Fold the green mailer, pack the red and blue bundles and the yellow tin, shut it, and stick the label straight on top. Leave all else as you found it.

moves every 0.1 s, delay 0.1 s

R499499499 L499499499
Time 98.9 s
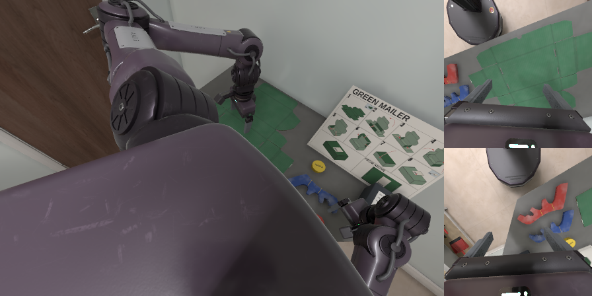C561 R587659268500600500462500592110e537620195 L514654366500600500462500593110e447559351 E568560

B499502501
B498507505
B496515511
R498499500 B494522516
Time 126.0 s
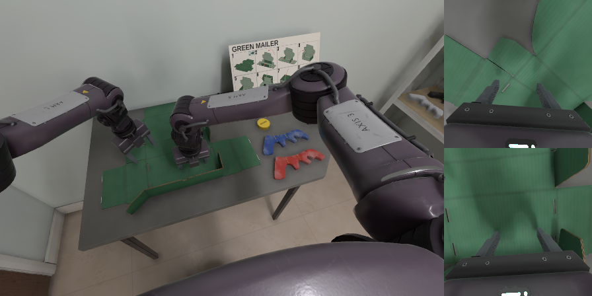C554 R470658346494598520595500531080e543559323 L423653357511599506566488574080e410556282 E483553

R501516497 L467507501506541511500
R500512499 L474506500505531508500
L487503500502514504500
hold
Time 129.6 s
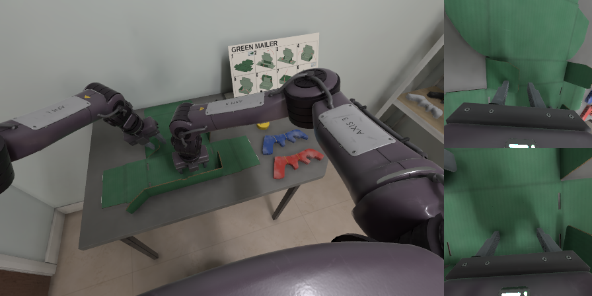C554 R470661346494598520595500531080e540562324 L434650366525595517592471527040e409555284 E483553

L476496494494498517500
L469506501494498517500
L466513509494498515500
L478508509497499510500e541519511
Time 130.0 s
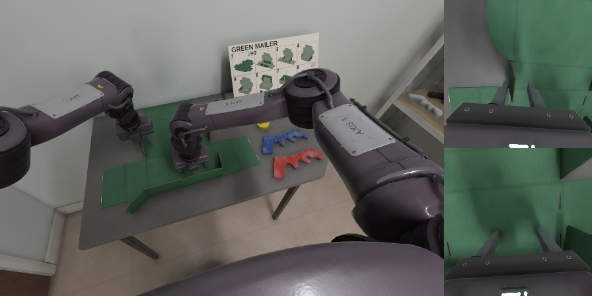C554 R470661346494598520595500531080e540562324 L423651366503599510595494530040e416553287 E483553

L494500505e516506504
hold
L500501498500500500460
hold
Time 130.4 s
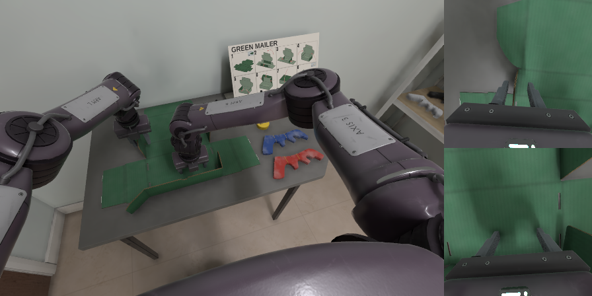C554 R470661346494598520595500531080e540562324 L420652368497600508595500531040e426558290 E483553

hold
hold
hold
hold
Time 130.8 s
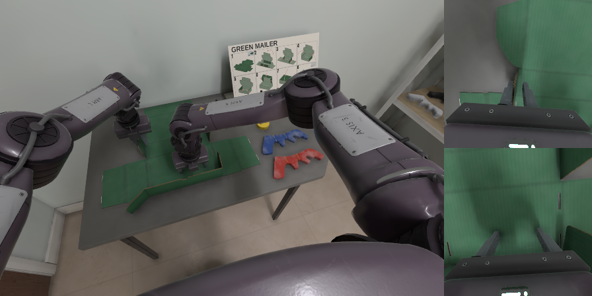C554 R470661346494598520595500531080e540562324 L420652368497600508595500531005e427558290 E483553

hold
hold
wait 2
L500501495505500501500
L501497494510500503500
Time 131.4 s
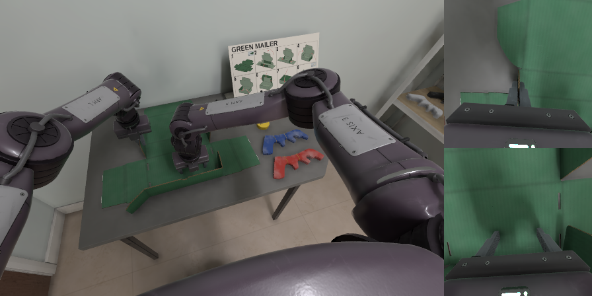C554 R470661346493598520595500531080e540562324 L419652368496600509595501531002e422556289 E483553

L502496491514501504500e447488480
L503495488516501505500e450494475
L505494485518500505500e456496475
L506495481519501505500
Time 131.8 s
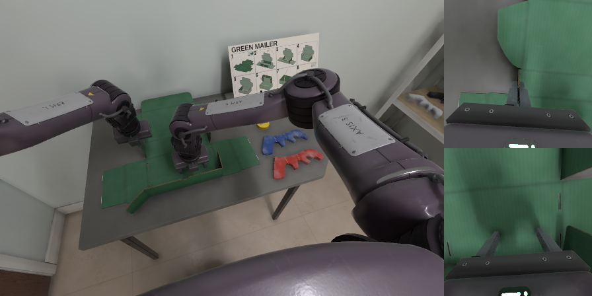C554 R470662345493598520595500531080e541562324 L420649365488593533595501531002e400551279 E483553

L509497478519501505500
L511500474515501504500
L513505472509502503500
L514511473503503501500
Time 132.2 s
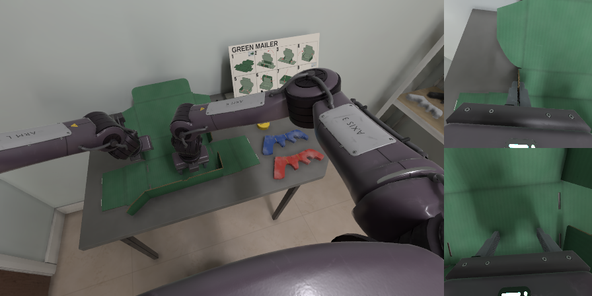C554 R470661345493598519595500533080e541562324 L422647358480579557595501533003e392551272 E483553

L514517473498503499500
L513522476494503498500
R502509503501502500470 L512525480492504497500
R503487505503502501500 L509528486491504497500
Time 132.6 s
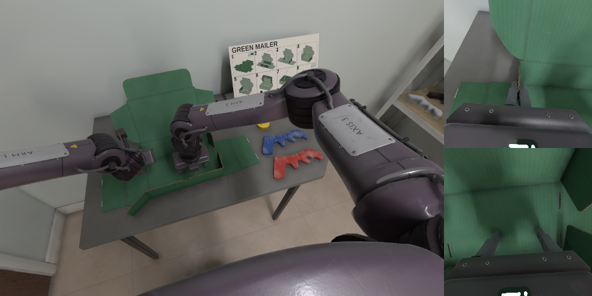C553 R470662346493598519594500533080e541562325 L424650350478575562594500534003e389553270 E483553

R504461508506502502500 L507531492491503497500
R505443510507501503500 L503530496492502498500
R510443510507501502500 L501529496492501498500
R526460515505501501500 L500521496
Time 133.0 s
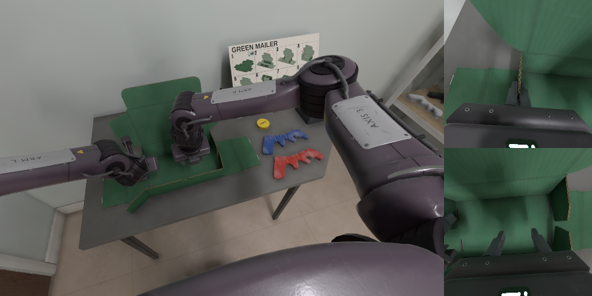C554 R472644348491596528595500531050e549551325 L427658346481580557595500531003e390557270 E483553

R544479521e544486497 L499515497
R557493526e553490492
R561499528e552495489
R557507525497500500500e546501487 Le503503504
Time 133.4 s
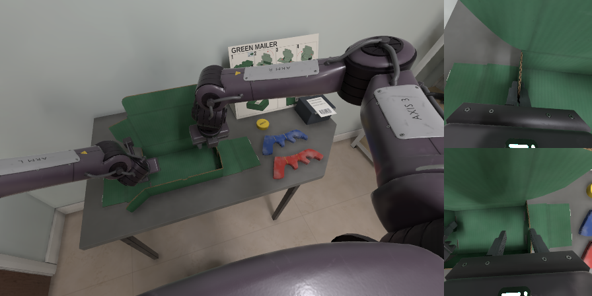C553 R492635358490595531595500531050e570547323 L427659347482581556595500531003e390557271 E483553

R551515521494500500500
R543526517489499499500
R536534513484499499500
R532539511481499499500
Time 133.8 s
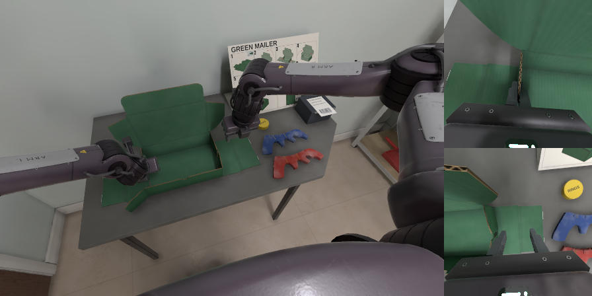C553 R513643367490598518595503531050e579550320 L426659347482581555595500531003e390556271 E483553

R530539510482499499500
R519525506489500499500
R506508502
hold
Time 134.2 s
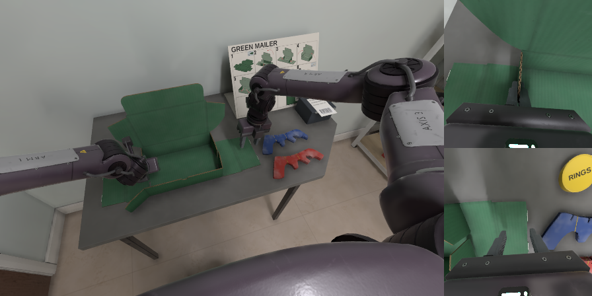C554 R524656370491600497595509531050e573555321 L427659346482581555595500531003e390556271 E483553

hold
R499500501500500500500
R499500501
R499503499
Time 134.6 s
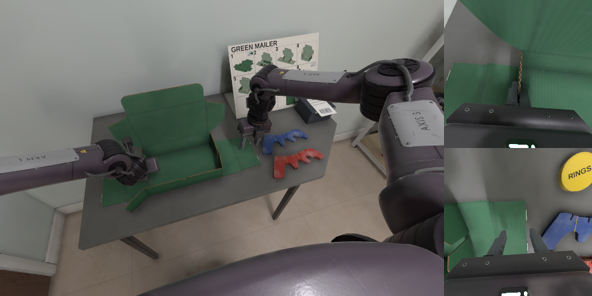C553 R524656370491600497595509531050e573555321 L427659347482581555595500531003e390556271 E483553

R500510497500501499500
R501514497
R500513499500501500500
R497510499
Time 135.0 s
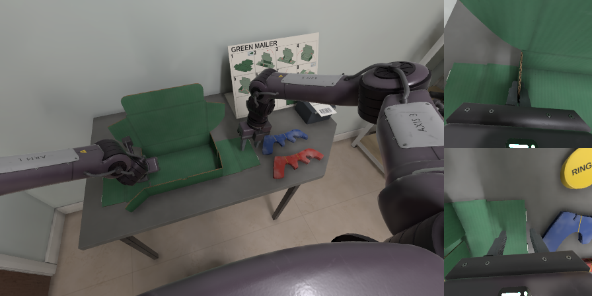C553 R524660369492600497595508530050e573558321 L427659347482581555595500531003e390556271 E483553

R491505498
R487501496
R489496497
R493489498499500503500
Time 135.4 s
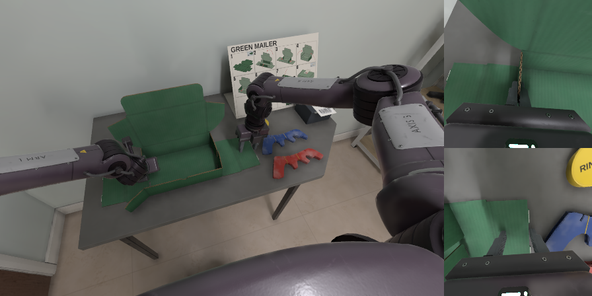C553 R522662368493600498595507529051e571558322 L426659347482581555595500531003e390556271 E483553

R490481498499500504500
R484475496498499505500
R475470493498499506500e501485501
R476472494498499506500e501487499
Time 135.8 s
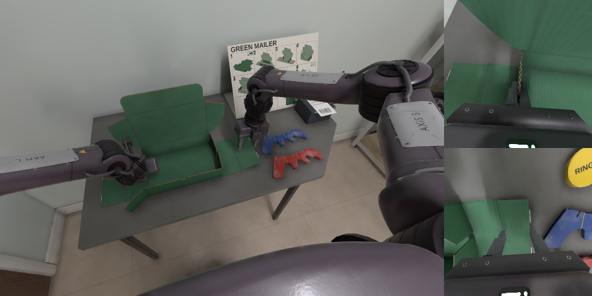C553 R519653368489599496595511529052e573553321 L426659347482581555595500531003e389556271 E483553

R488481497498499505500
R506498503499499504500
R521517508
R525530507
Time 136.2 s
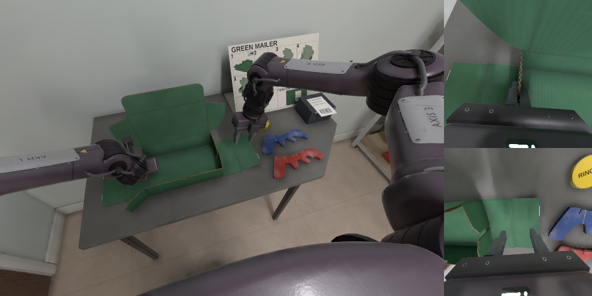C553 R519648368484599495594517530050e577553320 L427659347482581555595500531003e390556271 E483553

R516534504
R502527501501501501500
R490513498503500501500
R486499496505500501500
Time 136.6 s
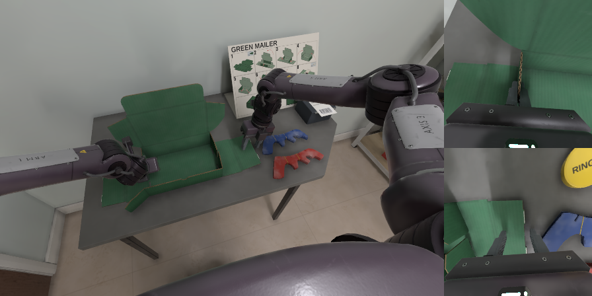C554 R524661369483598495594518529050e576558320 L427659346482581555595500531003e390556271 E483553

R488490496508500502500 L498514497
R489484496511500504489
R485479495512500506500
R482479494511499507471
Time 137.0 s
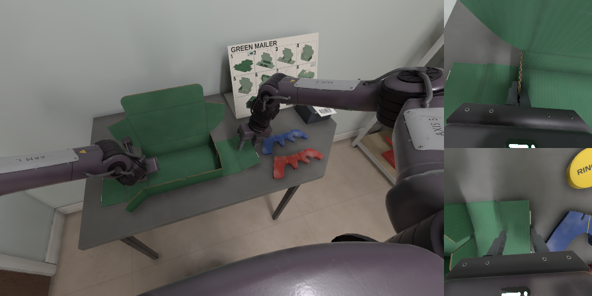C553 R520656368479597510594517531051e585556316 L426659346482582555595500531003e389556271 E483553

R482483494510498508500
R485488496508500507460
R488490497504505505470
R491491499501506503500
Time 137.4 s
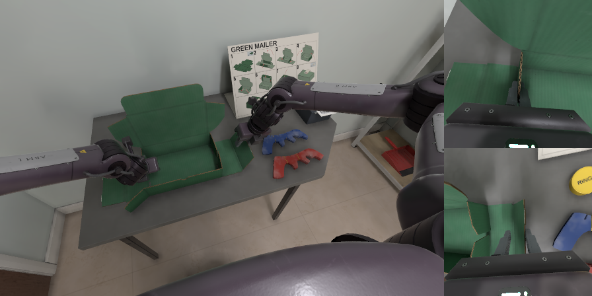C553 R514649366470593523592521533016e592555312 L426659347482582555595500531003e390556271 E483553

R495496499500503501500
hold
hold
R499500500500500500494
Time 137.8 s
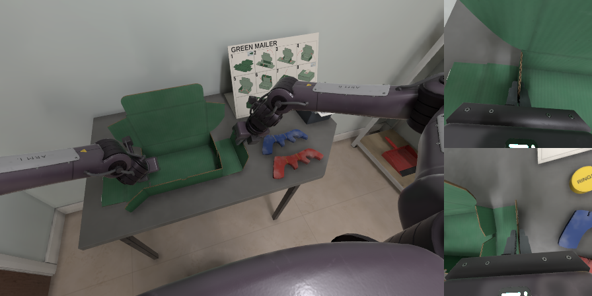C553 R513647366470592525593523529006e592555312 L426659347482582555595500531003e390556271 E483553

hold
hold
hold
R496496499500500499500
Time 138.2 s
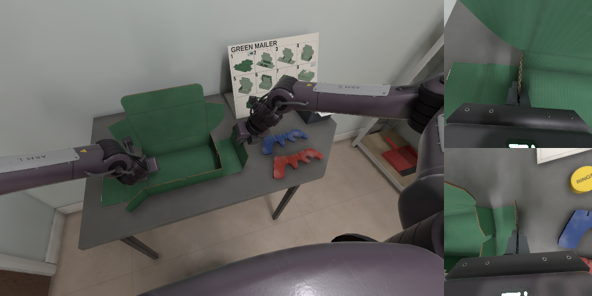C553 R513647366470592525593523528002e592555312 L426659347482582555595500531003e390556271 E483553

R493487498501500496500
R487479497502499492500
R480474495503499489500e474484517
R472471492503499487500e461480521
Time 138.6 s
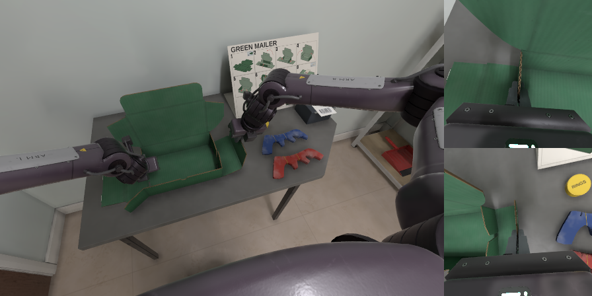C553 R509639365482594528595510529002e585551316 L426659347482583554595500531003e390556271 E483553

R465473490503499487500
R461479489503499489500
R460487488502499493500e450484512
R467493490502499496500e460483506
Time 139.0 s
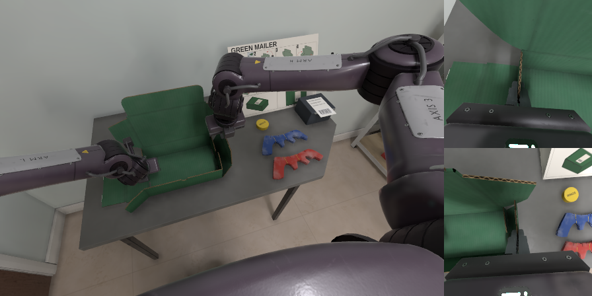C553 R494630360499594533595491529002e563543324 L427660347482582554595500531003e390556271 E483553

R481498495
R493500498
hold
hold
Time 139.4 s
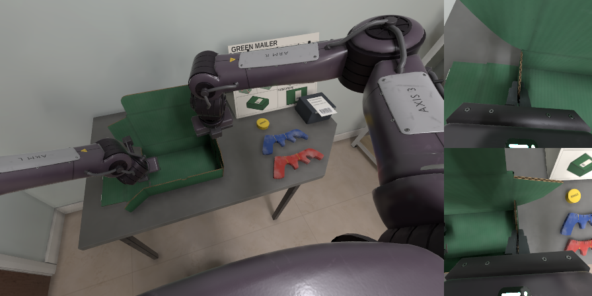C554 R490628359501594534595489529002e558541324 L427659346482582554595500531003e390556271 E483553

hold
R498501500500499501528
hold
hold
hold
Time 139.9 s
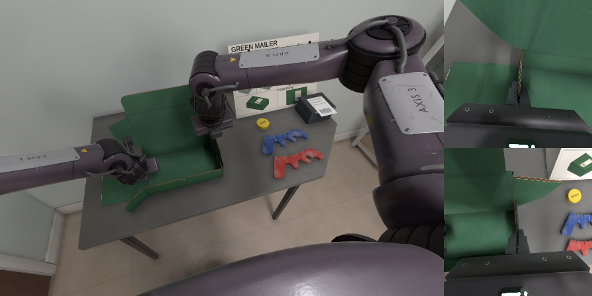C554 R490629358500594533595489529015e558541324 L427659347482582554595500531003e390556271 E483553

R499500500
hold
R491503498500501500506e489498501
R473511493500503500500e468497502
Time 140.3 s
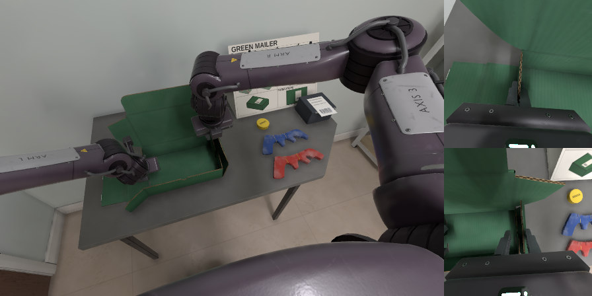C554 R489629358500594533595490529036e557540324 L427659347482582554595500531003e390556271 E483553

R463516489500503502500e462503502
R466517490499501504500
R476518492498499505500
R482520494498498506500
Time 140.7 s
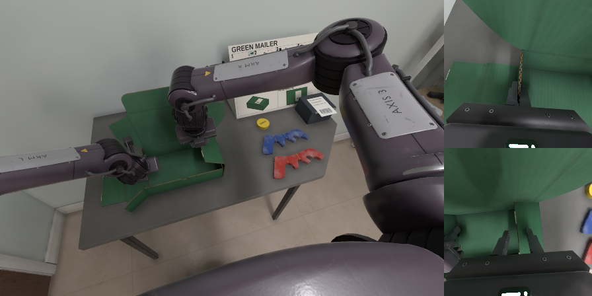C553 R476636354497595532596494527037e546543325 L427659347482582554595500531003e391556271 E483553

R488522496500498504493
R495522500502500500500
R501522503504501497475
R506522507506502497500
